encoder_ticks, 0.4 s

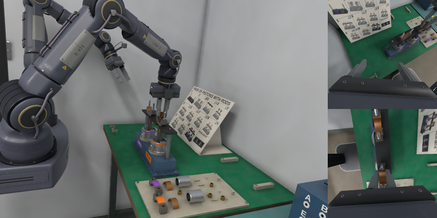R joints -27 42 -12 78 -4 63 111, 531 -46 219, 1 13 -99, 100 -3 1, 19. L joints 9 0 -7 110 13 43 -63, 451 285 297, 47 -33 -82, -57 -82 0, 92. Torso joints 551. Base. Camera 152 -910 484, 39 88 -25, 92 -38 10
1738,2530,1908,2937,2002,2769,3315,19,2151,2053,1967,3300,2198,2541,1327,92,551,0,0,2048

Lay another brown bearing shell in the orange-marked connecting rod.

1743,2542,1908,2950,2003,2743,3312,0,2151,2053,1967,3300,2198,2541,1327,92,551,0,0,2048
